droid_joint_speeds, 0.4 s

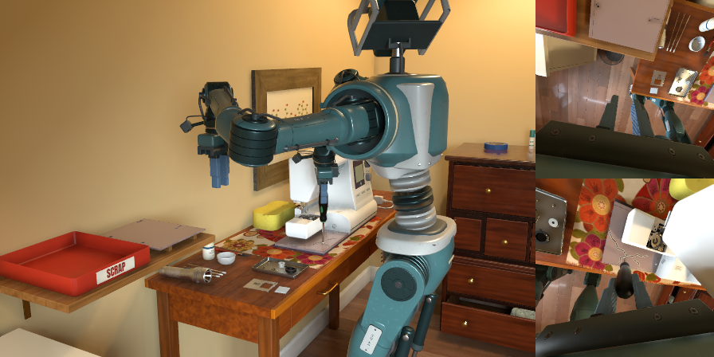R joints 104 33 -127 134 -106 76 -108, 310 -174 952, 11 -24 -96, 48 -84 26, 25. L joints 79 76 -66 123 95 -103 46, 357 329 1098, 0 0 -100, -1 -100 0, 23. Torso joints 472. Base. Camera -393 1389 1382, 49 -85 -21, -87 -50 -2

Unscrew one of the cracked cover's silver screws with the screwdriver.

[0.16, -0.13, -0.17, 0.01, 0.04, -0.17, -1.94, 1.00, 0.00, 0.00, 0.00, 0.00, 0.00, 0.00, 0.00, 0.79, -0.001, 0.000, 0.000, 0.000]
